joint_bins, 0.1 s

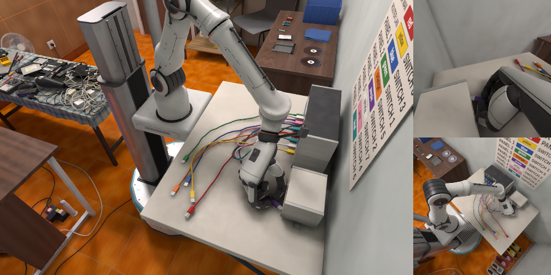R joints 19 18 113 -72 54 147, 578 -331 1, 50 -22 -84, -58 -80 -14, 4, tips 24 48 154, 26 85 156, 9 62 106, -14 57 94, -30 55 85. Torso joints 418. Base. Camera 557 -735 698, -29 62 -73, 93 37 -5

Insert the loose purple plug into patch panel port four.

128 129 127 128 128 127 0 128 132 128 128 124 128 128 128 128 128 128 128 128 128 128 128 128 128 128
